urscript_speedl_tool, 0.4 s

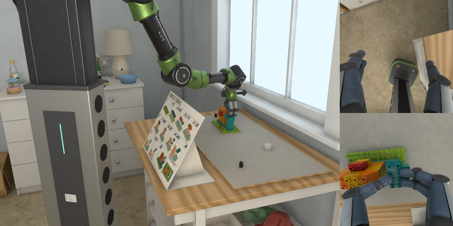R 290 536 1619, 0 100 2, 19 2 -98, 15, tips 0 -16 129, 12 15 130, -12 16 130. L -449 378 1764, -5 98 20, 100 6 -6, 126, tips 0 75 145, 12 -74 147, -12 -74 147. Base. Camera 634, -1 30 95, 100 4 0

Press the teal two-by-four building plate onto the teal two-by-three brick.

speedl(in_tool([0.003, -0.002, -0.067, 0.00, 0.00, 0.00]), a=5) # right
rq_move(205) # right
set_thumb([0.000, -0.011, -0.001]) # right
set_index([0.000, 0.013, 0.000]) # right
set_middle([0.000, 0.013, 0.001]) # right
speedl(in_tool([0.001, 0.002, 0.000, 0.00, 0.00, 0.00]), a=5) # left
rq_move(0) # left
set_thumb([0.000, 0.000, 0.000]) # left
set_index([0.000, 0.000, 0.000]) # left
set_middle([0.000, 0.000, 0.000]) # left
set_base([0.000, 0.000, 0.000])
